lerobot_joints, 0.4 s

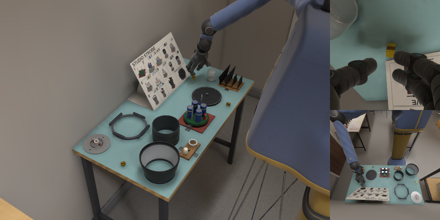R joints 79 63 -119 85 -40 -23 44, 757 -673 835, 29 -24 -92, 41 90 -11, 24, tips 0 -24 176, 15 22 178, -15 23 178. Torso joints 916. Base. Camera -36 996 2070, 40 -65 -65, -85 -52 0
{"j1.pos": 78.6, "j2.pos": 62.8, "j3.pos": -118.8, "j4.pos": 85.4, "j5.pos": -39.9, "j6.pos": -22.6, "j7.pos": 44.1, "grip.pos": 15, "thumb_x.pos": 0.0, "thumb_y.pos": -23.6, "thumb_z.pos": 176.3, "index_x.pos": 15.2, "index_y.pos": 22.2, "index_z.pos": 177.8, "middle_x.pos": -15.2, "middle_y.pos": 22.7, "middle_z.pos": 178.0, "t1.pos": 915.8, "forward.pos": 0.0, "left.pos": 0.0, "turn_left.pos": 0.0}

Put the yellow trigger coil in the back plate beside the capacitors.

{"j1.pos": 77.7, "j2.pos": 62.6, "j3.pos": -117.7, "j4.pos": 85.0, "j5.pos": -39.5, "j6.pos": -23.2, "j7.pos": 43.6, "grip.pos": 16, "thumb_x.pos": 0.0, "thumb_y.pos": -23.9, "thumb_z.pos": 176.4, "index_x.pos": 15.2, "index_y.pos": 23.0, "index_z.pos": 177.7, "middle_x.pos": -15.2, "middle_y.pos": 22.6, "middle_z.pos": 178.1, "t1.pos": 917.4, "forward.pos": 0.1, "left.pos": 0.0, "turn_left.pos": 0.0}
